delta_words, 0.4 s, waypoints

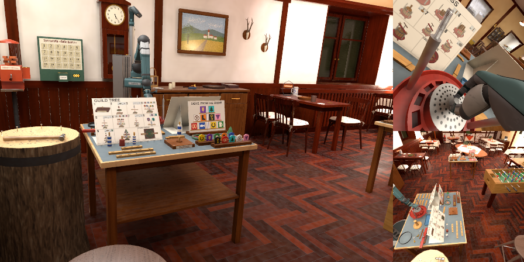R -346 426 2245, 0 100 0, 35 0 -94, 3, tips 15 34 124, 16 60 125, 7 45 62. Base. Camera 1311, 1 25 97, 100 -5 0

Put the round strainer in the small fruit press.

R down 14 tipaway 0 close 3t501509497i501491497m500499501
